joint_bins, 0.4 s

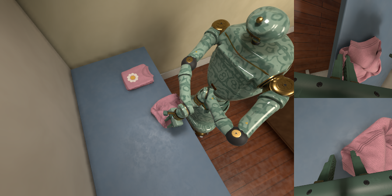R joints 89 -18 -91 44 87 -93 -77, 596 116 83, 37 -5 -93, -15 -99 0, 36. L joints 84 25 -108 125 66 -109 54, 433 74 38, 56 1 -83, 83 0 56, 5. Torso joints 271. Base. Camera 810 319 971, -16 -43 -89, -92 38 -2

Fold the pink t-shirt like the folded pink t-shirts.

114 120 119 111 108 151 113 83 128 128 128 128 128 128 128 0 128 128 128 128
